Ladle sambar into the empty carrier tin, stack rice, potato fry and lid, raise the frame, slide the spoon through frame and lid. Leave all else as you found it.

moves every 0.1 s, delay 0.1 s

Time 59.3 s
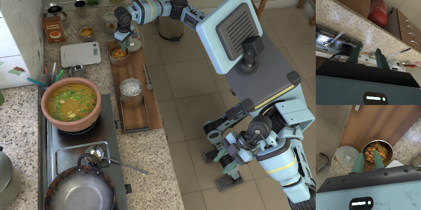C555 R464815569501600499446499416028e535769596 L566769370450582471550500413044e636765337

R495503514
hold
hold
hold
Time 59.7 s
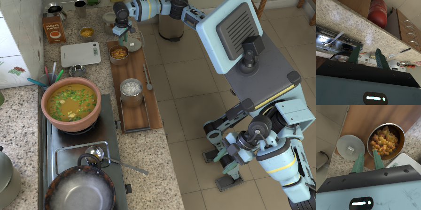C555 R462816575501600499446500416028e536770596 L566769370450582471550499413044e636765337

hold
R503508497501501501496
R505518495501501501494
R504523497
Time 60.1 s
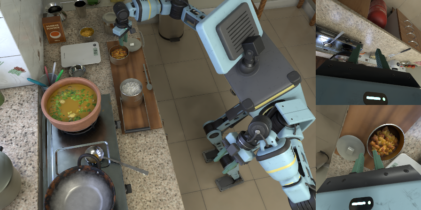C555 R462817574500600500446500416024e536770597 L566769370450582471550499413044e636765337

R501521499
R500513500
hold
R500500500
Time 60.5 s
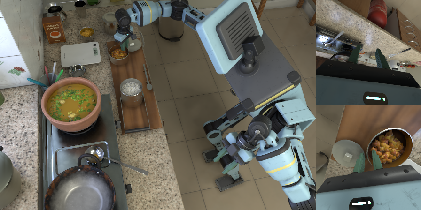C555 R463825573500600500446500416022e537773598 L566769370450582471550499413044e636765337

R500499500500500500478
hold
hold
hold
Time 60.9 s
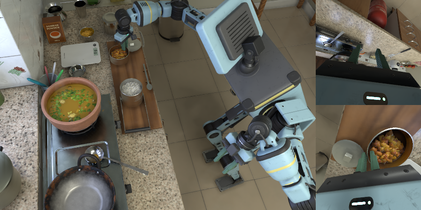C555 R463825573500600500446500416005e537773598 L566769370450582471550499413044e636765337

hold
hold
R500486499
R501471496
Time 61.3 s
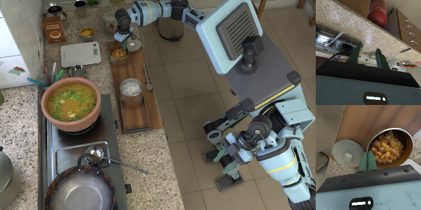C555 R463825573500600501446500416003e537773598 L566769370450582471550499413044e636765337

R505462483
R511462469
R513463461e495487492
R514465458e494484490
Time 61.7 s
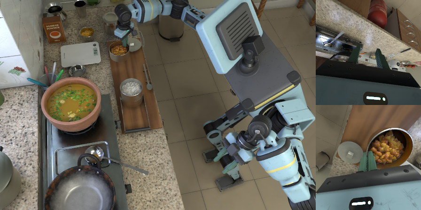C555 R465812566499600501446500416003e536769596 L566769370450582471550499413044e636765337

R515467456
R516469455
R516475452
R516484449
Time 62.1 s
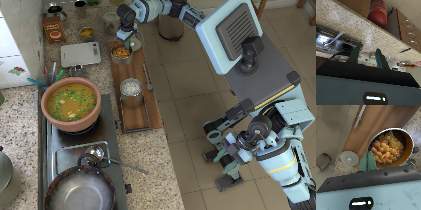C555 R471798548499600501445501416003e532763591 L566769370450582471550499413044e635766337

R516493447499500499500
R517499446e487494477
R517502446e487492474
R516502447
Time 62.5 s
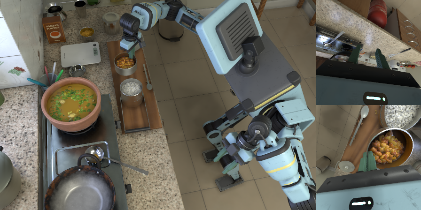C555 R478794522500600501445501416003e524759578 L566769370450582471550499413044e636765337

R514502453
R512501462
R507500479
R502499493
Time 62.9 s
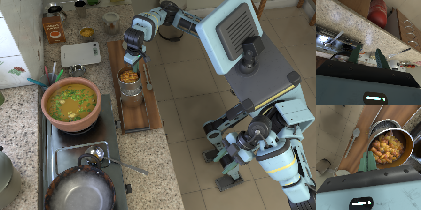C555 R483795505500600501445501416003e520759570 L566769370450582471550499413044e635765337

hold
hold
R502504499
R503508497
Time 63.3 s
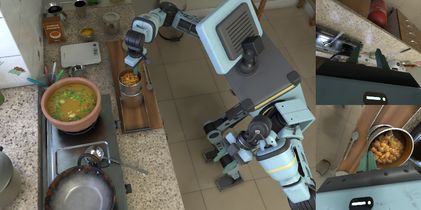C555 R483795503500600500445500416003e519759569 L566769370450582471550499413044e635765337

R502509498
R501508499
R500507500
R500506500
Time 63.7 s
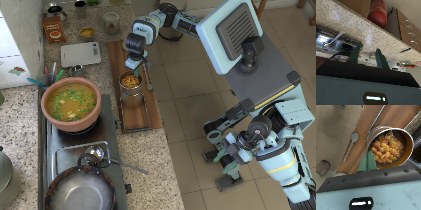C555 R484799502500600500445500416003e519761569 L566769370450582471550499413044e635765337

R500504500
hold
hold
R500503500500500499519
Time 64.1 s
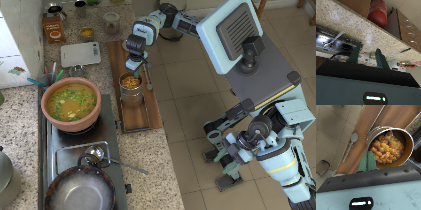C555 R484800502499600500445500416003e519761569 L566769370450582471550500413044e635765337

hold
hold
hold
R500498500
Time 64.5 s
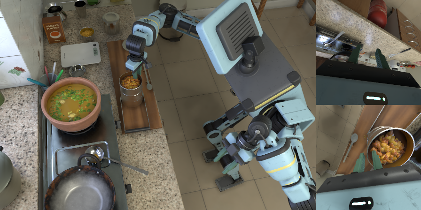C555 R484801502500600501445500416022e519761569 L566769370450582471550499413044e635765337

R500486502500499500500
R499475507500498500504e503486501
R495484525500493501500
R491503546499488501504
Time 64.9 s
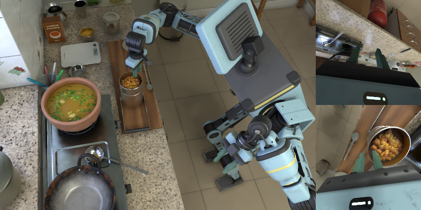C555 R484794504500600500448500415026e521758572 L566769370450582471550500413044e636765337

R489516558499485500500
R489518561500484500505
R490518560501484500500
R490519559501484500504e523509533
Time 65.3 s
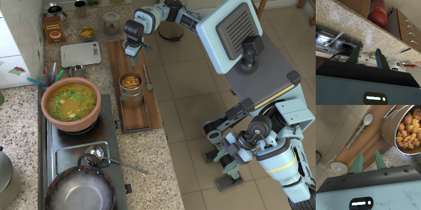C555 R480799526500600499465499406035e527764585 L566769370450582471550499413044e636765337

R489519559500484501500
R489518560500484501504
R489519560501484500500
R489519559501484500504
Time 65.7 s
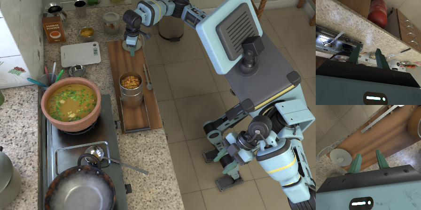C555 R476808555500600499491499400043e539769600 L566769370450582471550500413044e635765337

R489519559500484501500
R489518559500485501503
R491516552501487501500
R493513540501489500500
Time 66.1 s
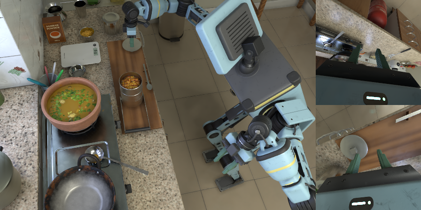C555 R473816577500600499511499401050e545772605 L566769370450582471550500413044e635765337

R496507522
R498502507500498500500
hold
hold
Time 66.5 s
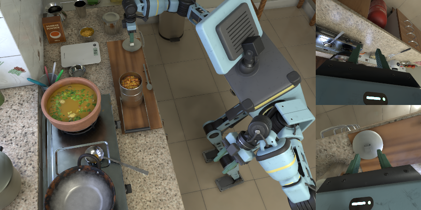C555 R471819588500600499521499402050e546773606 L566769370450582471550500413044e635765337

hold
hold
R501511500501500500493
R502523501501500500486e503502503
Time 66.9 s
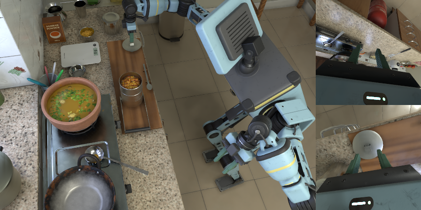C555 R471819588500600499521499402050e547773606 L566769370450582471550499413044e635765337

R502529501e504502503
R501526501
R501516501
hold
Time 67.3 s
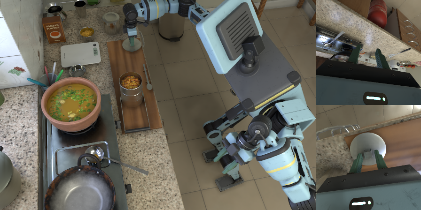C555 R472830588500600500522500402036e547774607 L566769370450582471550499413044e636765337

R500500500
R500500500500500501464
hold
hold
